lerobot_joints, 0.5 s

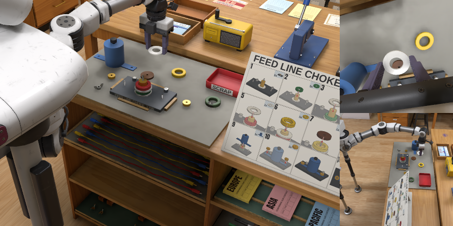R joints -40 100 94 52 79 93 -18, 894 164 102, 1 0 -100, 11 -99 0, 56. Torso joints 475. Base. Camera -223 -704 929, 64 46 -62, 59 -80 2
{"j1.pos": -40.1, "j2.pos": 100.5, "j3.pos": 94.1, "j4.pos": 51.8, "j5.pos": 79.4, "j6.pos": 92.9, "j7.pos": -17.8, "grip.pos": 51, "t1.pos": 475.0, "forward.pos": 0.0, "left.pos": 0.0, "turn_left.pos": 0.0}

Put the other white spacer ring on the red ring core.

{"j1.pos": -55.8, "j2.pos": 105.1, "j3.pos": 89.4, "j4.pos": 84.5, "j5.pos": 75.1, "j6.pos": 91.9, "j7.pos": -35.2, "grip.pos": 42, "t1.pos": 475.0, "forward.pos": 0.0, "left.pos": 0.0, "turn_left.pos": 0.0}
